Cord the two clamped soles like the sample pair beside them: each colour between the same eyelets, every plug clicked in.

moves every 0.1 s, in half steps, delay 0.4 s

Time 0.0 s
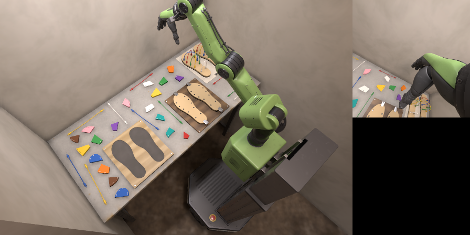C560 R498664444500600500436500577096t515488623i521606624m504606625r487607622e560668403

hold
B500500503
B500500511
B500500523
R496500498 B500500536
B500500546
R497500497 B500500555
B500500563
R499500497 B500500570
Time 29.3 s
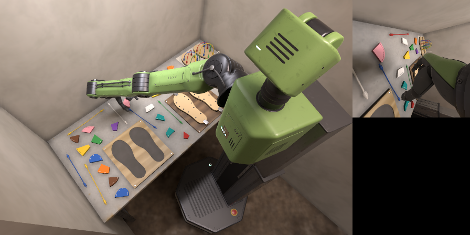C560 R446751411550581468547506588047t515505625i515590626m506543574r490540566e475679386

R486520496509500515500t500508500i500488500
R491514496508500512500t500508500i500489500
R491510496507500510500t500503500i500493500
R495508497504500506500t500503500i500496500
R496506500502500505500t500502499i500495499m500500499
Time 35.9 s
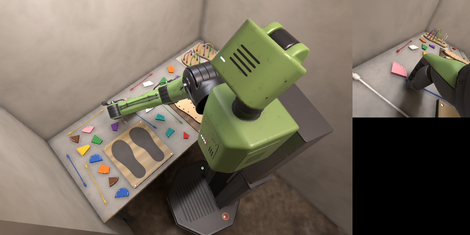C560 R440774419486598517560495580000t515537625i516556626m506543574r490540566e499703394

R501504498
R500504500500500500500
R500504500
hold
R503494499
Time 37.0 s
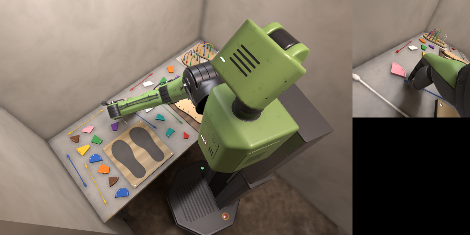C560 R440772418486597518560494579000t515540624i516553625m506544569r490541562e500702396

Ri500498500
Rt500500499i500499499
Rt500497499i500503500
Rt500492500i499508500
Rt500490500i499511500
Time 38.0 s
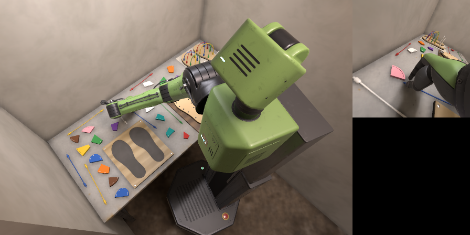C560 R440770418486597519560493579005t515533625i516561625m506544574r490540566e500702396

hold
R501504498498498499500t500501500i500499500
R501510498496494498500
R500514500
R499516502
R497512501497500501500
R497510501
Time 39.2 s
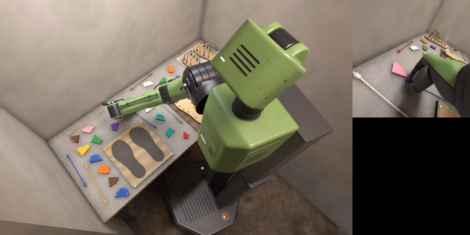C560 R439774419486598516558495581008t515530625i516563625m506544574r490540566e500703395

Rt500505500i500496500
Rt500505500i500495500
Rt500505500
Rt500505500i501495500
Rt500502499i500498499
Rt500504498i501495498m500500498r500500499
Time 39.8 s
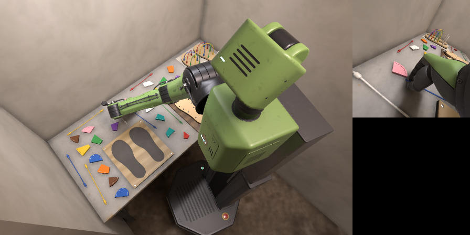C560 R439775419486598516558495581001t515535625i516559625m506544574r490540566e500703395

R500502500m500500497r500500497
R500504500t500506499i501495499m500500497
Rm500500497r500500497
R502504501
hold
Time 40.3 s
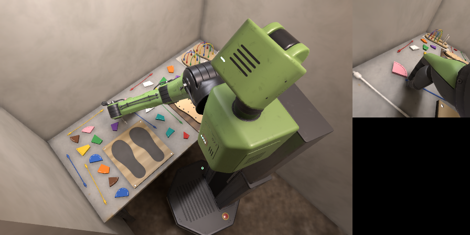C560 R439774419486598516558495581000t515538624i516556625m506544573r490540565e500703395

hold
R502486501503500499500
R502470501503500497500
R500476500503500499500i500496499m500500499r500501499
hold
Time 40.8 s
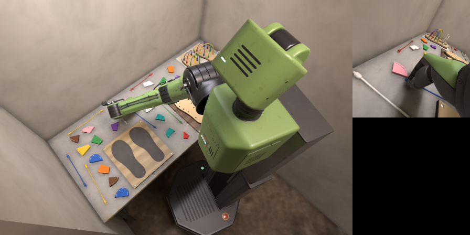C560 R439774419486598516558495581000t515539625i516556626m506544570r490540562e500703395

R501498498
hold
Rt501503499
hold
Rt500501499i500499499m500500501r500500501
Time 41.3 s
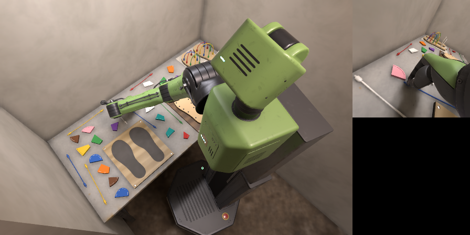C560 R440770419487598518558493581000t515541624i516553625m506544569r490541561e500702396

Rt500495500i499505500m500500502r500499503
Rt500490500i499510500m500501503r500499505
Rt500489500i499511500m500500502
Rm500500502
Rm500500502
hold
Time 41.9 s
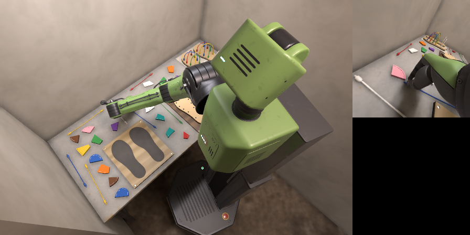C560 R440770418487598518558493581000t515537624i516557625m506544571r490540564e500702396

Rm500500502
hold
Rm500499501
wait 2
R501504498
R501508498t500503500i500498500m500500498r500500499
R500514500497500501500t500501500i500499500m499500500r500500501
R499516502t500502500i500499500m500500499r500500499
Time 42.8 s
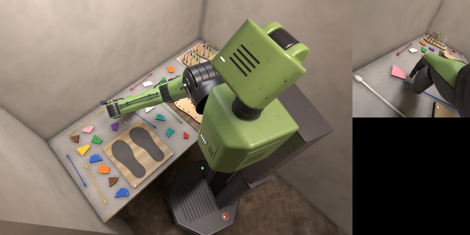C560 R440770418487598518558493581010t515529624i515565625m507543574r490540566e500702396

R499512502t500503500i500498500m500500498r500500498
R497508501t500501500i499500500m500500501r499500500
Rt500503500i500498500m500500499r500500499
R500502500500500500500t500498500i500501500m500500502r500500502
R502502501
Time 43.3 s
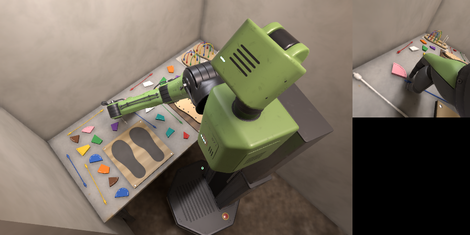C560 R440774419486598516558495581007t515531624i516563625m506543573r490540565e500702395

Rt500503500i500497500
Rt500504500i500497500
hold
Rt500504500i500497500
Ri500497500
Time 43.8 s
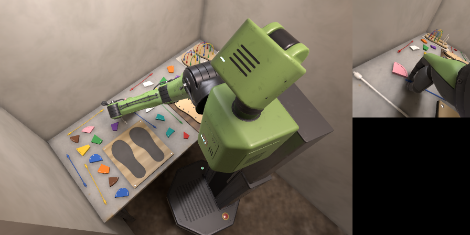C560 R439774419486598516558495581006t515532624i516563625m506543574r490540566e500703395

Rt499503500i500497500
Rt500503500i501496500
Rt500504500
Rt500501500i500499500
Rt500503499i500498499m500500498r500500498
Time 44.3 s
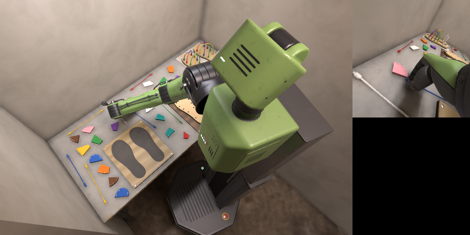C560 R439774419486598516558495581000t515538624i516558625m506543574r490540566e500703395

R500502500m500500497r500500497
R500504500t500505499i500495499
R500504500m500500497r500500497
Rm500500497r500501498
R500504500i501496499r500501498
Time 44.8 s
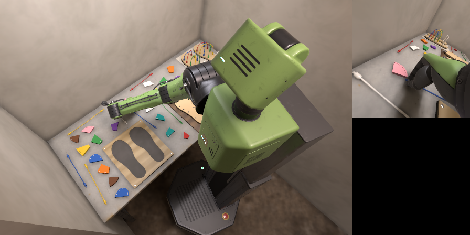C560 R439774419486598516558495581000t515539624i516557625m506543573r490540565e500703395

hold
hold
R500486500503500499500
R500470500504500500500
R500474500t500504499i500496499
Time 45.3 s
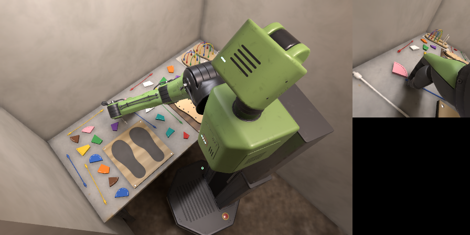C560 R439774419486598516558495581000t515539625i516556626m507544569r490541561e499703395

Ri500497499
hold
hold
hold
hold
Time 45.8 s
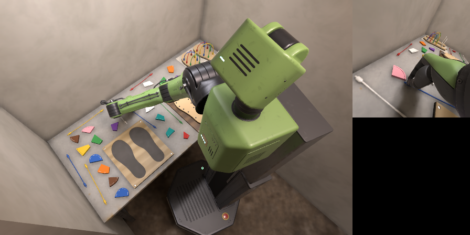C560 R439770419486597518558493581000t515542624i516554625m507543569r490541561e500702396

Rt500501499i500499499
Rt500495500i499504500m500500502r500499502
Rt500489500i499509500m500500505r500499504
Rt500488501i499510501r500499505
Rm500500502r500500503
Rt500496500m500500501
hold
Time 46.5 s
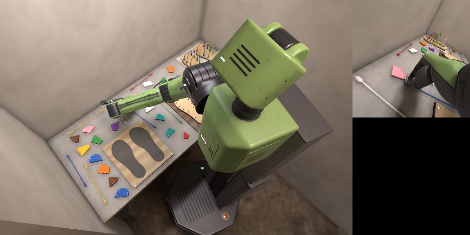C560 R439770419486597518558493581000t515540624i516555625m507543570r490541562e500702396

hold
hold
hold
R501504498t500501500i500499500
R503508497
R503514499498502499500
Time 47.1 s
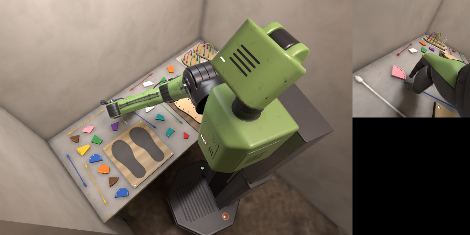C560 R439770419486597518558493581009t515529624i515564626m507543574r490540566e500702396

R499516502
R497512501497500501500
R499508502
R499506502
hold
hold
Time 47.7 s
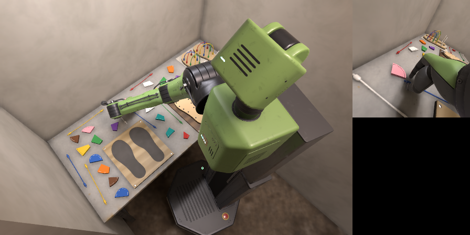C560 R440773419487598517559494580008t515530624i516563626m507543574r490540566e500702395

Rt500504500i500495500
Ri500494500
Rt500504500i500494500
Rt500504500i501494500
Rt500504500i501494500
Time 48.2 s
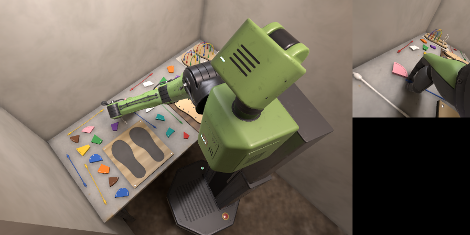C560 R439774419486598516559495581007t515531624i515563626m507543574r490540566e499703395

Rt500504500i501494499
Rt500504500i500498499
Rt500503499i501494498m500500499r500500499
R500502500t500504498m500500497r500500497
R500504500t500504498
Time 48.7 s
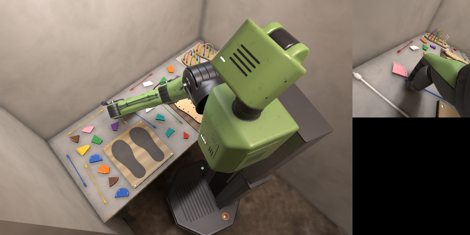C560 R439774419486598516559495581000t515536625i516554626m507543574r490540566e499703395

R500504500m500500497r500500497
R500504500m500500497r500501498
hold
hold
R501486498503500499500
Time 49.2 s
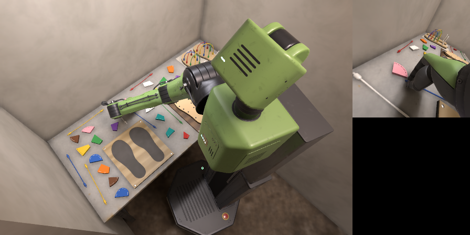C560 R439774419486598516559495581000t515537624i517553626m507543571r490540563e499702395

R501470498504500500500
R500474500i500496499r500500499
hold
hold
hold
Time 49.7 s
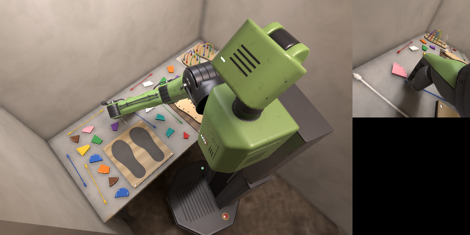C560 R439771419486597518559494581000t515539624i517551625m507543569r490541562e500702396

hold
Rt500499500i500501500m500500501r500500501
Rt500495500i499508500m500500504r500499504
Rt500492501i498513500m500500505r500499505
Rt500492501i498512500
Ri499508500
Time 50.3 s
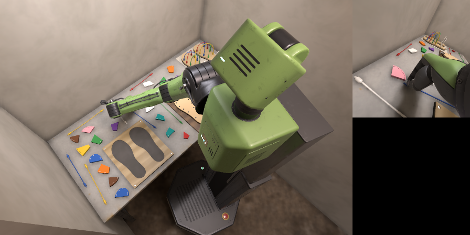C560 R439770419486597518559493580000t515538624i517550625m507543569r490541561e500702396

hold
hold
hold
hold
R493484486
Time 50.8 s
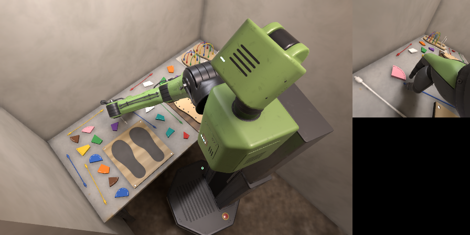C560 R439770419486597518559493580009t515530625i515563625m507544574r490540566e500702396

R489474475498500499500
R491480481
R497492492
hold
hold
R502510505500498500500t500502499
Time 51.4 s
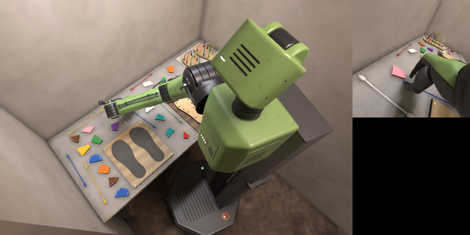C560 R438767415487598518559494581010t515529625i515564625m507544574r490540566e500702396

R505518509t500501500i500499501
R506524511498498499500i500499500
R504524511498496499500
R503518508
R502512505
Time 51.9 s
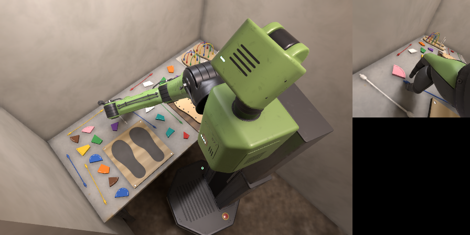C560 R438768416487598517558494581008t515530624i515564625m507544574r490540566e500702396

R501508503500500500500
hold
hold
R500500500500500500500
hold
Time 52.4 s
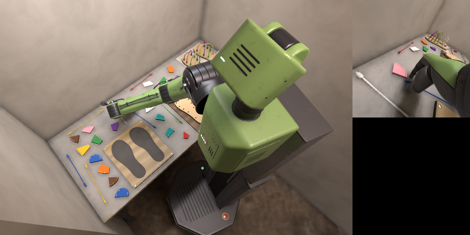C560 R439773418487598516557495582008t515530625i515563625m507544574r490540566e500702395

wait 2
R500502500
R500504500
R499504497498500499500
R499504497
R500506500
R502506501
R502504501
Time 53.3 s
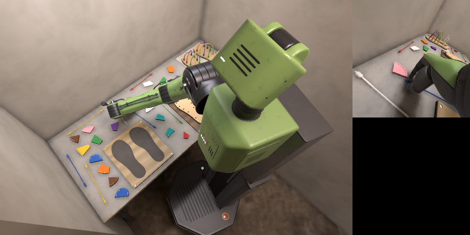C560 R439774418487598515557495582008t515530625i515563625m507544574r490540566e500702395

R500504500
R500506500
R500508500500500500500
R500500500
hold
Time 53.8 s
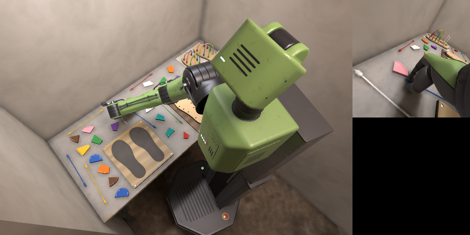C560 R439775418487598515557495582008t515530625i515563625m507544574r490540566e499703394

Rt500498500
hold
Rt501498500
hold
hold
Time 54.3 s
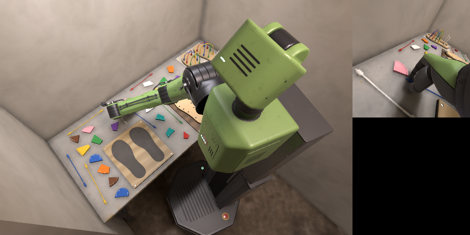C560 R439775418487598514557496582007t514531624i515563625m507544574r490540566e499703394

R504500502
R506502501t500503500i500496500
Rt500504500
hold
Rt499504500i500496500
Rt499504500i500496500
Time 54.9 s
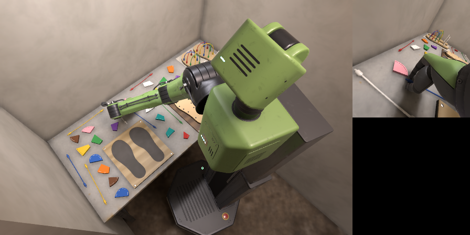C560 R439775418487598515557495582008t516530624i515562625m507544574r490540566e500703395

Rt499504500i500496500
Rt500505500i501495500
Rt500506500i500501500
Rt500505499i501496499
Rt500504498m500500497r500500498
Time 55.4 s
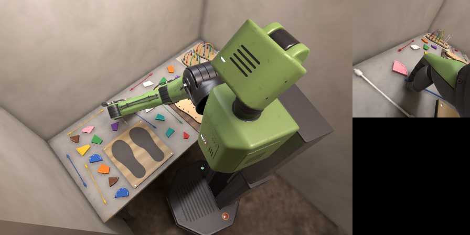C560 R439775418487598515557495582001t515534625i516556626m507544574r490540566e500703394

Rt500505498i501492498r500500497
R504504502i501493498m500500497
R504506502t500506499m500500497r500500497
Ri501495499r500501498
hold
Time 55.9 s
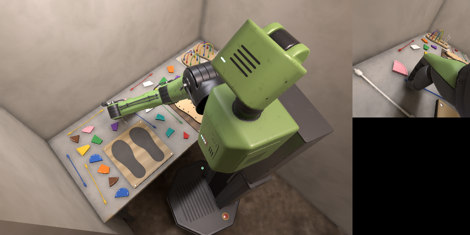C560 R439775418487598515557495582000t516535625i516555626m507544572r490540564e500703394

hold
hold
hold
hold
R503488503503500499500
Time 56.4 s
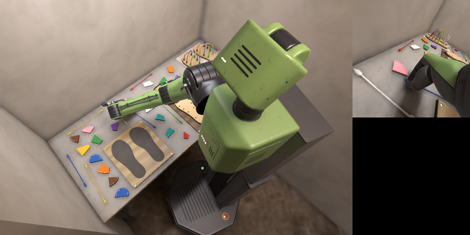C560 R439775418487598515557496582000t516536625i517556626m507544569r490541561e500703394

R502472501505498498500
R499474502i501494498
Rt500503499i500497499
hold
hold
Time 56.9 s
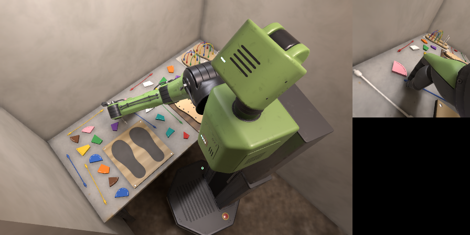C560 R440772418487598516556494582000t516539624i517552625m507544569r490541561e501702396

R500500500t500503499
hold
Rt500502499
Rt500498500i500502500m500500501r500499501
Rt500493500i499509500m500500504r500499504
Rt500490500i499512500m499500505r500499505
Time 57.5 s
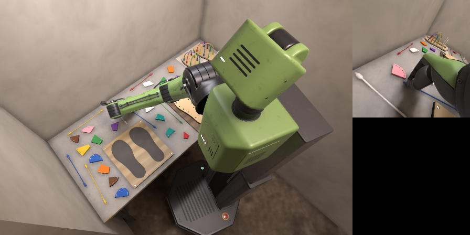C560 R440771418487598516556493582000t515540624i517552625m507544569r490541561e501702396

hold
Ri499506500
Rm500500501
hold
hold
hold
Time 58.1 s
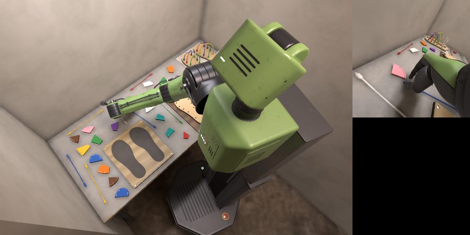C560 R440771418487598516556493582008t515530624i516562625m506544574r490540566e501702396

R501484512505494504500
R502468523508488510500
R507458528509484513500
R506458525509484513500
R505468518507488508500
R503480508505494504500
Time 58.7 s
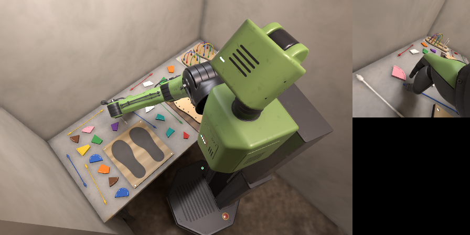C560 R440768421483597519553493585010t515529624i515564625m506544575r490540566e504701400

R501490503
hold
hold
hold
B505500500
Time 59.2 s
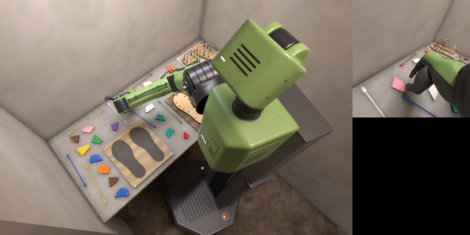C560 R440760425475594522546491589010t515529624i515564625m506544575r490540566e509697408

B517500500
B532500500
B541500500
B540500500
R498500499500500500500 B529500500
B512500502
